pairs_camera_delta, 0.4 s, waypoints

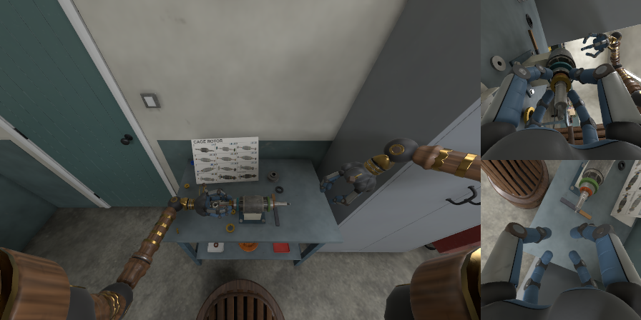R 398 146 702, -43 63 65, 24 -62 75, 58, tips 0 -39 179, 38 0 179, 0 39 179, -39 0 179. L -62 235 855, 100 0 0, 0 -97 -24, 51, tips 0 36 178, 35 0 179, 0 -35 179, -35 0 179. Base. Head 0 46. Camera 895, 0 -69 -72

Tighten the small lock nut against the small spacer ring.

R: position x=+0 y=+0 z=+0 grip=-1 index index_x=+0 index_y=+0 index_z=+0 middle middle_x=+0 middle_y=+0 middle_z=+0 ring ring_x=+0 ring_y=+0 ring_z=+0 | L: position x=+1 y=+0 z=+0 rotation rx=-15.1 ry=+0.0 rz=+0.0 grip=-1 thumb thumb_x=+0 thumb_y=-1 thumb_z=+0 index index_x=+0 index_y=+0 index_z=+0 middle middle_x=+0 middle_y=+0 middle_z=+0 ring ring_x=+0 ring_y=+0 ring_z=+0 | base forward=+0 left=+0 turn_left=+0.0 | head pan=-0.1 tilt=+0.2
